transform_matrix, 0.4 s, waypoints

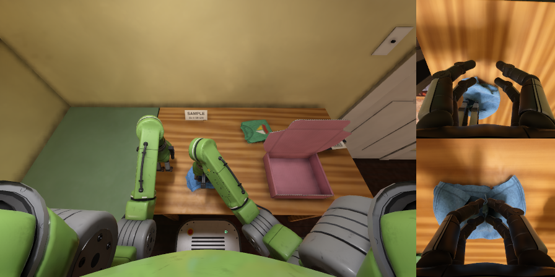R 346 16 53, 0 0 -100, 0 100 0, 0, tips 18 -8 149, 18 8 149, -18 6 148, -18 -11 148. L 393 183 105, -1 0 -100, 100 0 -1, 35, tips 18 26 146, 18 -26 147, -18 -26 146, -18 26 147. Base. Head 0 57. Camera 102 1 758, 54 0 -84, 0 -100 0
right matrix: -1.000 -0.002 -0.004 0.346 -0.002 1.000 -0.005 0.016 0.004 -0.005 -1.000 0.053; gripper: 0.000; thumb: 0.018 -0.008 0.149; index: 0.018 0.008 0.149; middle: -0.018 0.006 0.148; ring: -0.018 -0.011 0.148
left matrix: -0.001 1.000 -0.005 0.393 1.000 0.001 -0.005 0.183 -0.005 -0.005 -1.000 0.105; gripper: 0.035; thumb: 0.018 0.026 0.146; index: 0.018 -0.026 0.147; middle: -0.018 -0.026 0.146; ring: -0.018 0.026 0.147
base: 0.000 0.000 0.000
head: 0.000 0.998

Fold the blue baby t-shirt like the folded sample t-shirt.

right matrix: -1.000 -0.002 -0.003 0.346 -0.002 1.000 -0.005 0.015 0.003 -0.005 -1.000 0.056; thumb: 0.018 0.026 0.127; index: 0.018 -0.037 0.115; middle: -0.018 -0.037 0.116; ring: -0.018 0.032 0.118
head: 0.002 0.998
